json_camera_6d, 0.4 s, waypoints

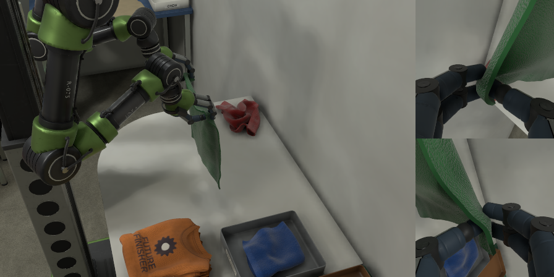R 3 -68 1322, 72 28 64, 65 -59 -48, 0, tips 0 -4 141, 12 7 144, -12 7 144. L -63 -204 1477, 77 37 52, -54 81 22, 0, tips 0 3 140, 12 -7 144, -12 -6 144. Base. Camera 1152, 0 -76 -65
{"right": {"position": [0.003, -0.068, 1.322], "rotation": [-0.246, -0.759, 0.602, 0.652, -0.589, -0.477], "gripper": 0.000, "thumb": [0.000, -0.004, 0.141], "index": [0.012, 0.007, 0.144], "middle": [-0.012, 0.007, 0.144]}, "left": {"position": [-0.063, -0.204, 1.477], "rotation": [0.341, 0.456, -0.822, -0.545, 0.808, 0.222], "gripper": 0.000, "thumb": [0.000, 0.003, 0.140], "index": [0.012, -0.007, 0.144], "middle": [-0.012, -0.006, 0.144]}, "base": [0.000, 0.000, 0.000]}

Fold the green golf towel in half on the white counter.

{"right": {"position": [-0.030, -0.053, 1.321], "rotation": [-0.239, -0.762, 0.602, 0.678, -0.575, -0.458], "gripper": 0.000, "thumb": [0.000, 0.016, 0.129], "index": [0.012, -0.011, 0.135], "middle": [-0.012, -0.009, 0.135]}, "left": {"position": [-0.096, -0.188, 1.476], "rotation": [0.349, 0.458, -0.818, -0.574, 0.794, 0.200], "gripper": 0.000, "thumb": [0.000, -0.016, 0.129], "index": [0.012, 0.011, 0.135], "middle": [-0.012, 0.011, 0.135]}, "base": [0.000, 0.000, 0.000]}
